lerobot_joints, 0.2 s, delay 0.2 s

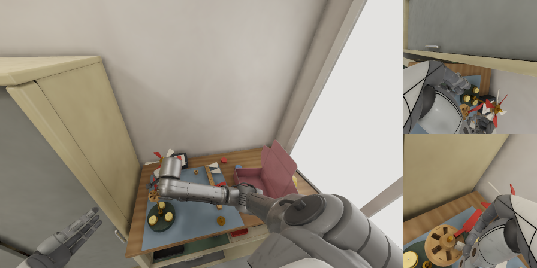R joints 27 27 -43 121 16 -93 57, 568 -99 1036, -7 10 -99, 100 6 -6, 0, tips 18 43 122, 19 59 124, 7 49 68, -11 47 60. L joints 4 30 0 144 -135 79 -37, 465 114 1212, 54 -84 -1, -45 -30 84, 104, tips 9 10 133, 25 -112 135, 6 -113 135, -11 -113 131. Torso joints 909. Base. Camera 129 -48 1627, 69 -45 -56, -55 -84 0
{"right_j1.pos": 27.3, "right_j2.pos": 27.0, "right_j3.pos": -42.6, "right_j4.pos": 120.6, "right_j5.pos": 16.2, "right_j6.pos": -93.0, "right_j7.pos": 57.4, "right_grip.pos": 0, "right_thumb_x.pos": 18.4, "right_thumb_y.pos": 43.2, "right_thumb_z.pos": 122.5, "right_index_x.pos": 19.3, "right_index_y.pos": 59.0, "right_index_z.pos": 124.1, "right_middle_x.pos": 6.9, "right_middle_y.pos": 48.8, "right_middle_z.pos": 67.6, "right_ring_x.pos": -10.7, "right_ring_y.pos": 46.7, "right_ring_z.pos": 60.1, "left_j1.pos": 4.4, "left_j2.pos": 29.8, "left_j3.pos": -0.2, "left_j4.pos": 144.4, "left_j5.pos": -135.3, "left_j6.pos": 79.1, "left_j7.pos": -37.0, "left_grip.pos": 100, "left_thumb_x.pos": 8.8, "left_thumb_y.pos": 9.9, "left_thumb_z.pos": 133.1, "left_index_x.pos": 24.9, "left_index_y.pos": -112.5, "left_index_z.pos": 134.8, "left_middle_x.pos": 6.5, "left_middle_y.pos": -112.5, "left_middle_z.pos": 135.3, "left_ring_x.pos": -11.4, "left_ring_y.pos": -113.3, "left_ring_z.pos": 131.3, "t1.pos": 909.1, "forward.pos": 0.0, "left.pos": 0.0, "turn_left.pos": 0.0}

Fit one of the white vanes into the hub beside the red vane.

{"right_j1.pos": 28.8, "right_j2.pos": 30.2, "right_j3.pos": -43.0, "right_j4.pos": 119.8, "right_j5.pos": 23.2, "right_j6.pos": -86.9, "right_j7.pos": 50.0, "right_grip.pos": 0, "right_thumb_x.pos": 18.4, "right_thumb_y.pos": 52.2, "right_thumb_z.pos": 118.5, "right_index_x.pos": 20.7, "right_index_y.pos": 51.0, "right_index_z.pos": 120.0, "right_middle_x.pos": 6.9, "right_middle_y.pos": 48.8, "right_middle_z.pos": 67.5, "right_ring_x.pos": -10.7, "right_ring_y.pos": 46.3, "right_ring_z.pos": 60.5, "left_j1.pos": 4.4, "left_j2.pos": 29.8, "left_j3.pos": -0.2, "left_j4.pos": 144.4, "left_j5.pos": -135.2, "left_j6.pos": 79.1, "left_j7.pos": -36.9, "left_grip.pos": 100, "left_thumb_x.pos": 8.8, "left_thumb_y.pos": 9.9, "left_thumb_z.pos": 133.1, "left_index_x.pos": 24.9, "left_index_y.pos": -112.5, "left_index_z.pos": 134.8, "left_middle_x.pos": 6.5, "left_middle_y.pos": -112.5, "left_middle_z.pos": 135.3, "left_ring_x.pos": -11.4, "left_ring_y.pos": -113.3, "left_ring_z.pos": 131.3, "t1.pos": 908.8, "forward.pos": 0.0, "left.pos": -0.1, "turn_left.pos": 0.0}
